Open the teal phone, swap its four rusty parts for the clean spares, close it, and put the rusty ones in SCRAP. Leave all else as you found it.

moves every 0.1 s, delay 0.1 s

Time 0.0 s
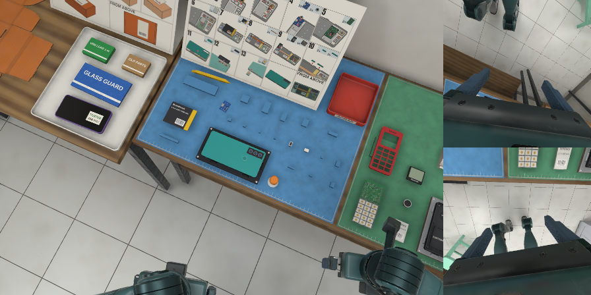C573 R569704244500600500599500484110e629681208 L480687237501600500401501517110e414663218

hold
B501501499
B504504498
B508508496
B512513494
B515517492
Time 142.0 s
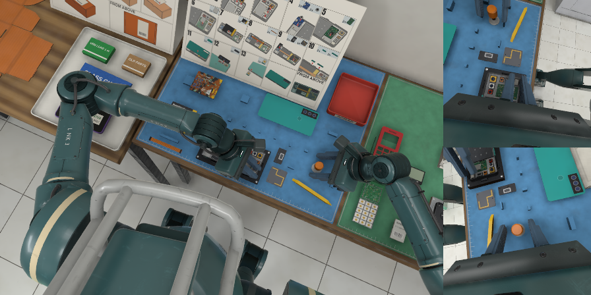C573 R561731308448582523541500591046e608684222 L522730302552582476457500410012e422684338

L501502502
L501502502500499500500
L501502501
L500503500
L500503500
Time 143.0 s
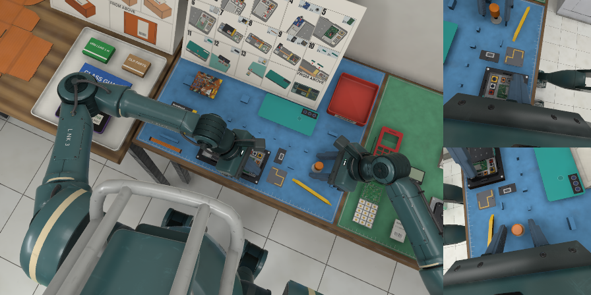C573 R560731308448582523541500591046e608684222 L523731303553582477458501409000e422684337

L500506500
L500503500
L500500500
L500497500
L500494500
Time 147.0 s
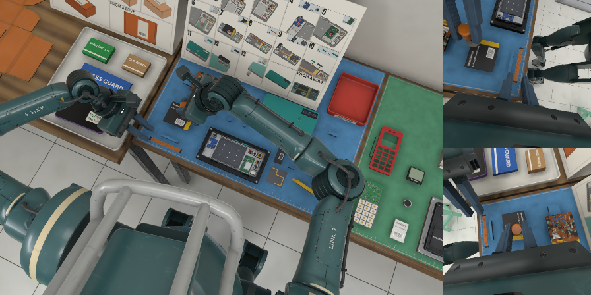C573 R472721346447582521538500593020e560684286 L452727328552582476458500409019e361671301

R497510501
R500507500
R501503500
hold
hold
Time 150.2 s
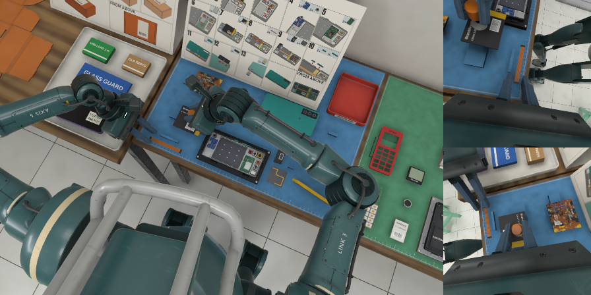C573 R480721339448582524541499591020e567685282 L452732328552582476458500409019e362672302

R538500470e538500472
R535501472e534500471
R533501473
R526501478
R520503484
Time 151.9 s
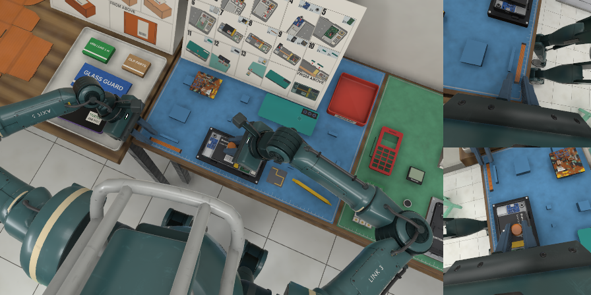C573 R504726319447582524541500591020e592689260 L452735328552582476459500409019e362672303

R499503500
R499504500 L500503500500500500500
R500506500
R500508500
R500510500500500499500
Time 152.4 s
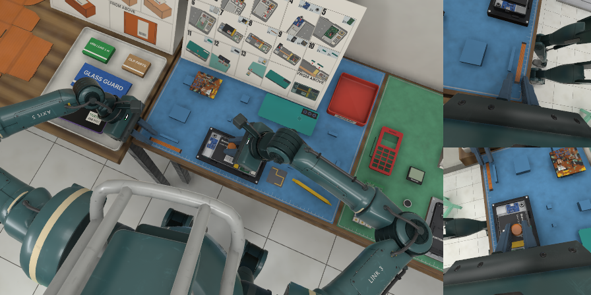C573 R504727319447581524541500591020e592689260 L452735328553582477459501409019e362672303

R499509499504500497500
R499509499509500495500
R499508498511500494500
R499508498511500493500
R498508498511500493500
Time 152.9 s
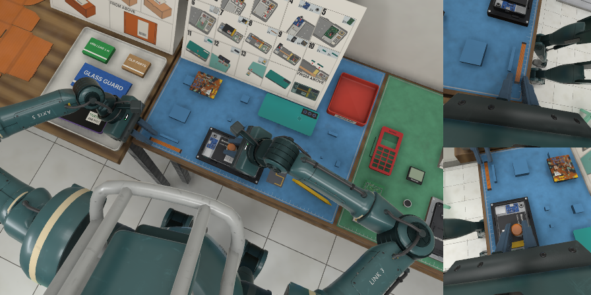C573 R504727319451580535541486590020e593690258 L452735328553582477459501409019e362672303

R498506497509499495500
R498507498504499497500
hold
R499507499
hold
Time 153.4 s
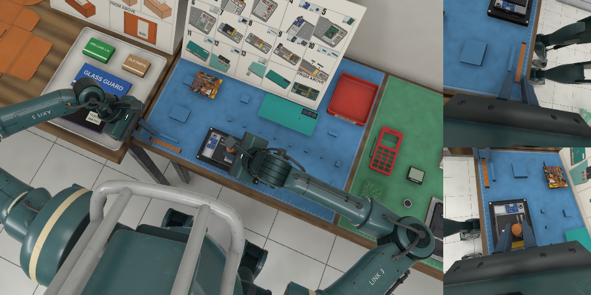C573 R504727319457578546539470587020e593691257 L452735328553582477459500409019e362672303

L500503500500500500490
hold
L500503501
hold
R500505499
R500496499e501493503
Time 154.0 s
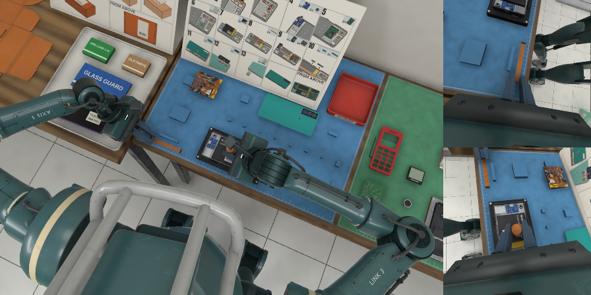C573 R504727319457578546539470587020e593691257 L452735328553581476459500409010e362672303

R503487499498500500500 L500501501
R515484500496500501500 L500492501
R529490499493500503500 L502482500
R542496498490501504500 L512481498500500501500
R548499497489501505500 L524486496
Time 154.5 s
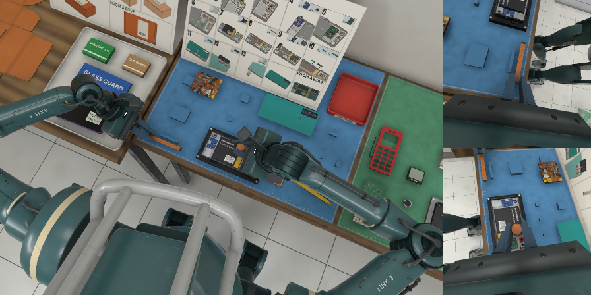C573 R510722318455580540540477589020e597685254 L453731328553582477459500409010e361672302

R548501498489500505500 L536493495500500501500
R543503498490499505500 L544498494
R532508498492500504500 L548500493501500501500
R521513498495500502500 L548500492e537507534
R511514499 L547500493e539506531
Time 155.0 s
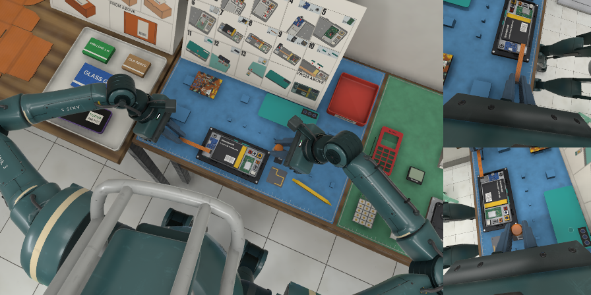C573 R535723317448582524541499591020e604683241 L476728325551583477459500409010e373677317

R503512500499500500500 L543500494500500501500
R499507500 L535501495
R499504500 L527501496501500500500
L516504498
L507506499
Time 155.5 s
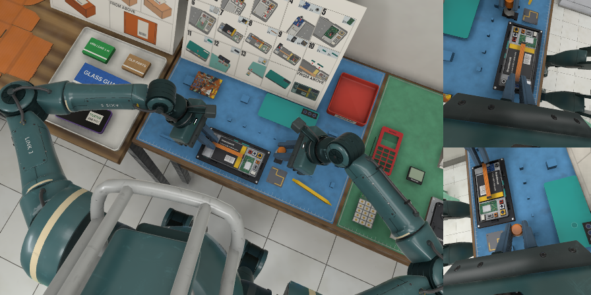C573 R536728317447582523541501591020e604685239 L496728322550583477458500409010e393680330

L502505500
hold
L500501500
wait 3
R501501500
R501503501500499500500
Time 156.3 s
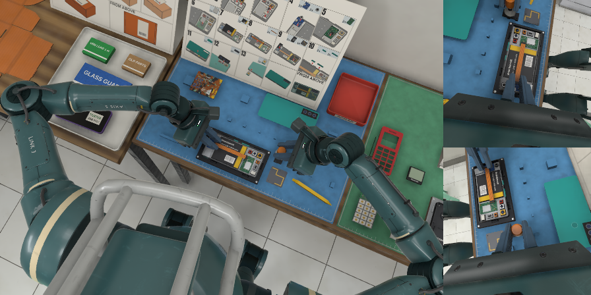C573 R536728317447582523541501591020e604685239 L497730322550583477459500409010e394681331

R501504501
R501505501
R500504500
R500503500
R500503500
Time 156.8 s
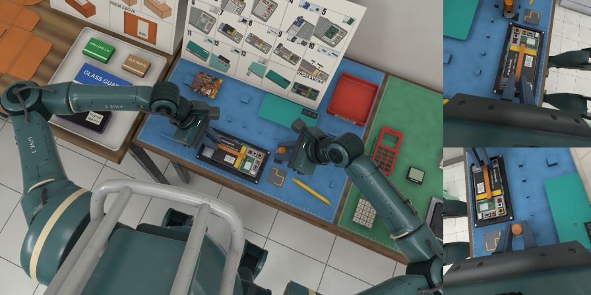C573 R537730317447582523540501592020e604686240 L497730322550583477459500409010e394681331

R500504500
R500500500
hold
hold
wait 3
R500496500 L500501499
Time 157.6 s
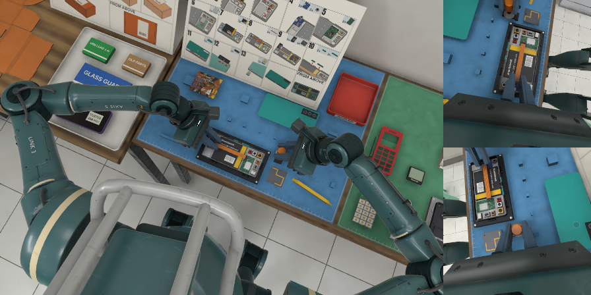C573 R537730317447582523540501592020e604686240 L497730322550583477459500409010e394681331

R500493500 L500503499
R500493500 L499504499
R500495500 L500503500
R500497500 L500502500
L500502500
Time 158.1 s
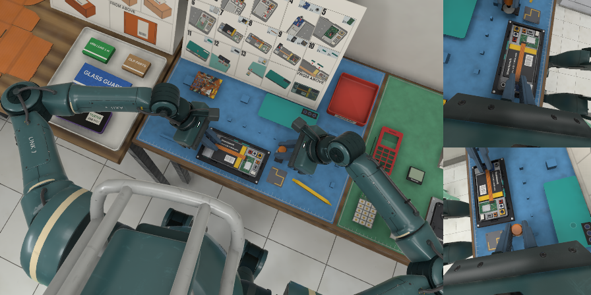C573 R537727317447582523540500592020e604685240 L497731322551583477459500409010e394682330

R500499500 L500502500
L500502500
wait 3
L500502500500500500504
hold
hold
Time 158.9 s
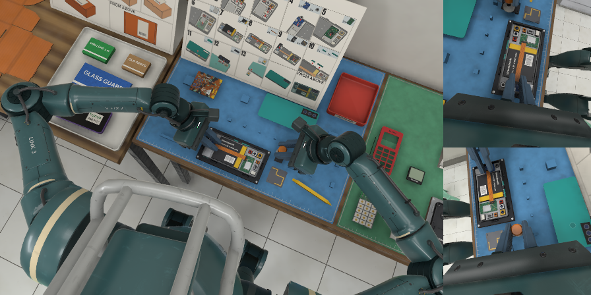C573 R537727317447582523540500592020e604685240 L497732321551583477459500409010e394682330

hold
L500500500
L500499500
L500497500
L500496500
L500497500
hold
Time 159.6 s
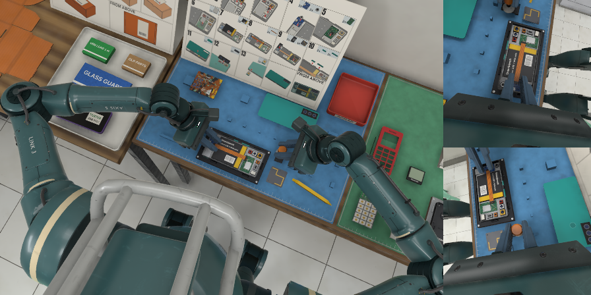C573 R537727317447582523540501592020e604685240 L497731321551583477459500409014e394682330

hold
hold
L508500497500500500486
L517500493
L520500491
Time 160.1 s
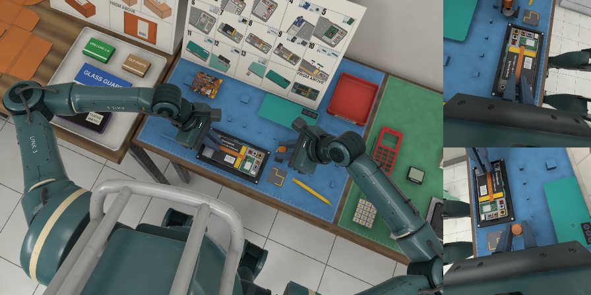C573 R537727317447582523540500592020e604685240 L499730320551583477459500409004e395682331

L519500491500499500500
L515500493
L510500495
L505502498
L501504500
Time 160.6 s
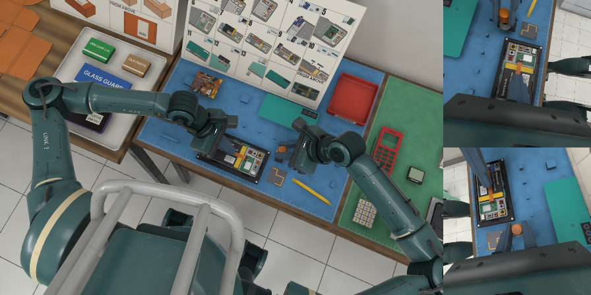C573 R537727317447582523540500592020e604685240 L507730317551583478459500409000e404683334

L500505500
L499507500
L500509500
L500510500
hold
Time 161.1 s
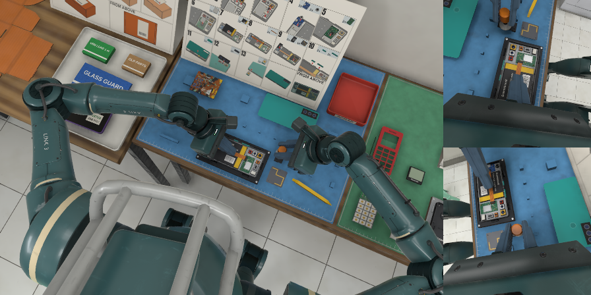C573 R537727317447582523540500592020e604685240 L507731317552583478459501409000e404684334

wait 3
L500505500
L499500500
L499496500
L500494500
R500500500 L500495500
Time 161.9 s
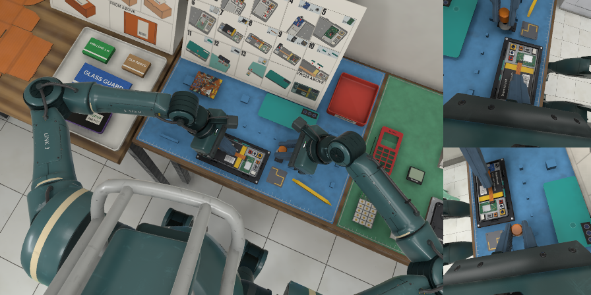C573 R537727317447582523540501592020e604685240 L507731317551583477459500409000e404684334

hold
hold
L500500500
R500499500 L500499500
R499490500 L498491501
R495482501 L495483502499500499500
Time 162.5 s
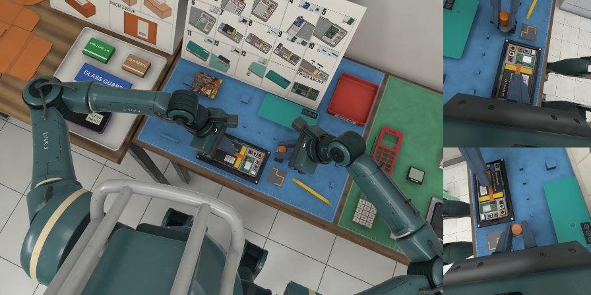C573 R537727317447582523540501592020e604685240 L507729317551583477459500409000e404683334

R485486504 L484486506498500496500
R473494507 L473495511497501493500
R461498509 L464499516496500491500
R454499511501500500500e484501533 L461499517495500490500e451497472
R451500511e480501535 L464499515495501491500
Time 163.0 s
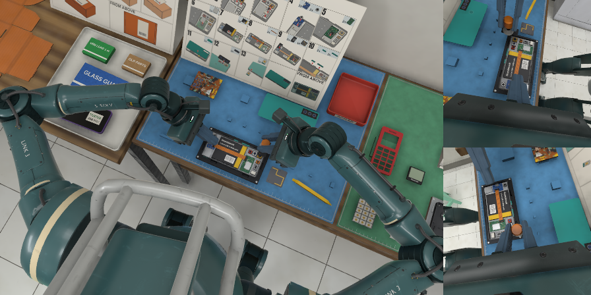C573 R523722320447582522540501592020e601685248 L493724323560576474459500409000e389682328

R451500511e477502535 L470499513496500492500
R454500511e476501533 L480500510498500494500
R457499510e477499529 L487500506499500497500
R466500508 L494500502499500499500
R474501506
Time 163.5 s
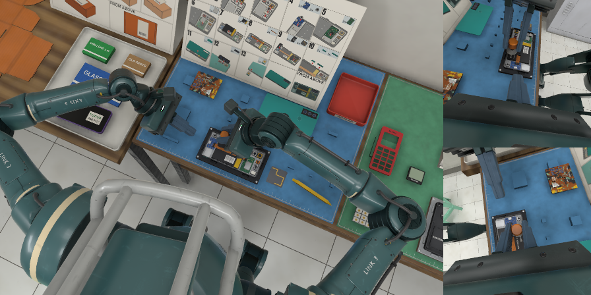C573 R497722326447582523540500592020e588685267 L481723328568567470460500409000e375680317

R485504503
R495507501 L500500500
R499506500
R500503500
hold
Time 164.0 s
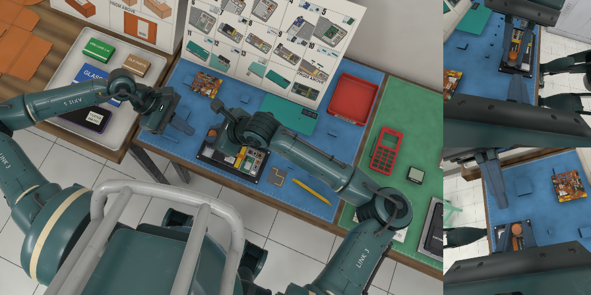C573 R492724327447582523540500592020e583686272 L481723328568567470459500409000e374680317

hold
hold
R501503499
R501506498
R501506499
R500504500
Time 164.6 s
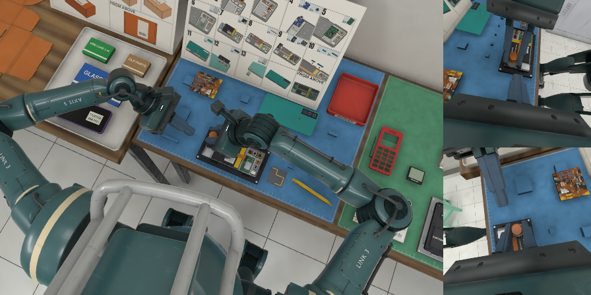C573 R492726327447582523540500592020e583687271 L481723328568567470460500409000e374680317

R500502500
R500502500
R500504500
R500506500
R500508499
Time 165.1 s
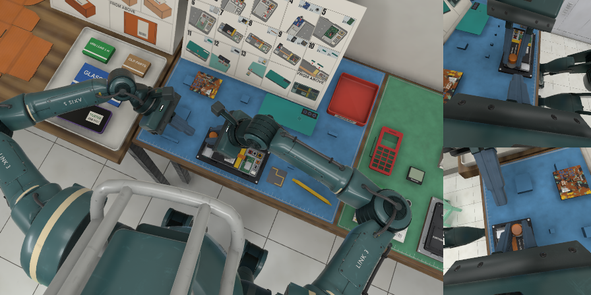C573 R492727327447582523540500592020e583688271 L481723328568567470459500409000e374680317

R500509499500500498500
R500508499504500496500
R500508498508500494500
R499507498511500493500
R500507498511500493500
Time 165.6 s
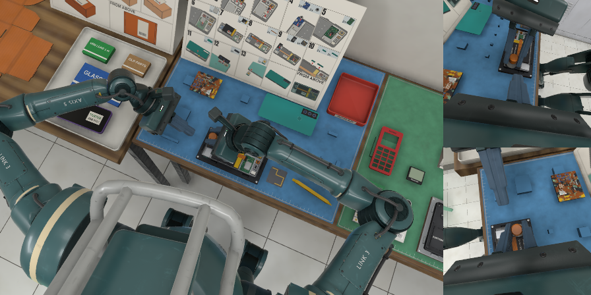C573 R492727327451581532540488591020e583687270 L481723328568567470459500409000e374680317

R499507498511500494500
R499506498510500494500
hold
R500507499500500499500
hold
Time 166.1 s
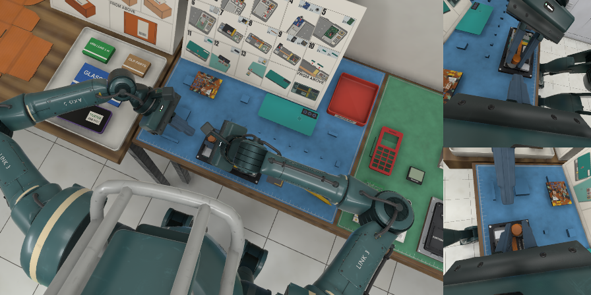C573 R492726326457578545539470587020e584688270 L481723328568567470459500409000e374680317

hold
R501496499 L510503497504500500540
R505486497498500499500 L521504493508500499540
R515485491497500501500 L527503490509500499540
R527491483495500502500e523490478 L526503489510500499540
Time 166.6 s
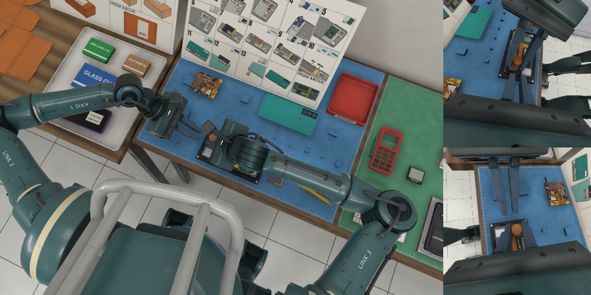C573 R493723325457579544539472588020e585686270 L487725326568569475459507409015e376681319

R538497478493501503500e530489467 L520503492508499499540
R545499474491500503500e532492458 L513502495505499499540
R547500472490500504500e530495452 L506501498502500499540
R546501472491500504500e525495451 L502500500501500499540
R544501474492500504500e520495452 L500501500500500500535
